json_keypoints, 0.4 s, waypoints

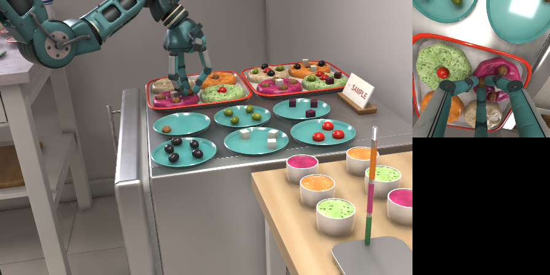R 411 313 888, 0 0 -100, -100 3 0, 14, tips 0 -15 152, 14 8 152, -13 8 152. Base. Camera 601 -752 1235, -14 90 -41, 99 11 -8
{"arm": {"points": [410.9, 313.3, 1008.0, 428.0, 312.5, 888.0, 393.6, 313.5, 888.0], "thumb": [0.0, -15.0, 152.4], "index": [14.2, 8.2, 152.3], "middle": [-13.1, 7.6, 152.2]}, "base": [0.0, 0.0, 0.000]}

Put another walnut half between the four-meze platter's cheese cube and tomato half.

{"arm": {"points": [410.9, 313.5, 1006.2, 429.5, 312.6, 886.2, 392.1, 313.6, 886.3], "thumb": [0.0, -17.1, 152.5], "index": [15.5, 9.4, 152.6], "middle": [-14.4, 8.8, 152.6]}}
